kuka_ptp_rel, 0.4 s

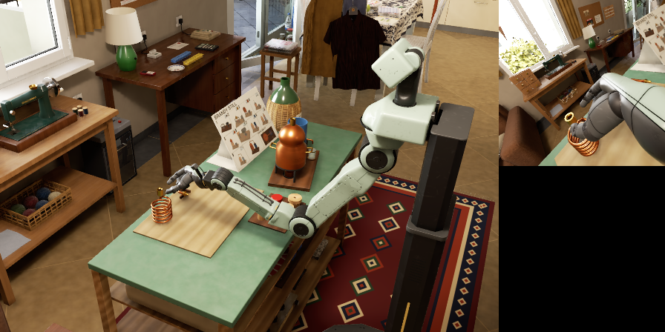R joints -7 27 89 -20 -54 89, 858 61 174, 73 43 -53, 51 -86 0, 27, tips 20 24 149, 20 88 150, 8 53 90, -13 48 80. Torso joints 587. Base. Camera -153 1449 1314, 37 -77 -52, -90 -44 1

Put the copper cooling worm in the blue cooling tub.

PTP_REL {A1 -1.10, A2 3.26, A3 -9.26, A4 -2.88, A5 5.55, A6 4.35}
GRIP(26.5)
